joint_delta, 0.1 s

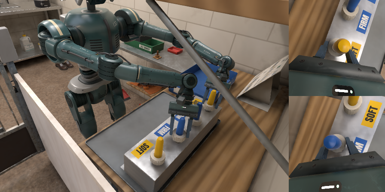R joints 86 -8 -101 38 -116 90 108, 628 -60 150, 28 -47 -84, -85 -52 0, 54. L joints 80 31 -83 46 -66 74 -74, 631 209 149, 8 -54 -84, -99 -14 0, 54. Torso joints 472. Base. Camera 844 -551 690, -52 62 -58, 75 67 5

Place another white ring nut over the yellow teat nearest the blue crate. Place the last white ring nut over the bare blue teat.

R505532499562497487496515 L498520493543487466557515 B500500500
